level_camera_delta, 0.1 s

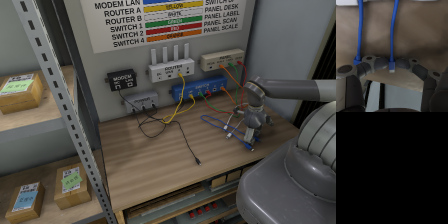R 387 706 726, 16 99 -3, 67 -8 73, 14, tips 0 -20 158, 30 125 157, 0 18 160, -30 125 156. Base. Camera 711, -2 59 81, 100 4 0

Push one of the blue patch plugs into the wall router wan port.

R501501501500500500494t500503500i500500500m500495500r500500500 B500500500
